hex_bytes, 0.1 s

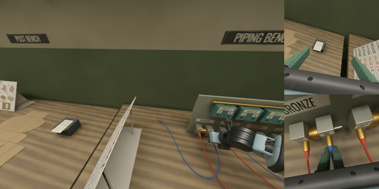R 401 498 347, 11 83 55, 98 0 -19, 10. L -516 154 191, 9 55 83, 99 0 -11, 110. Base. Camera 1405, 0 49 87, 100 0 0

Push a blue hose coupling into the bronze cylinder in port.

8028007FC800800800FFF800800800800800800000800800800
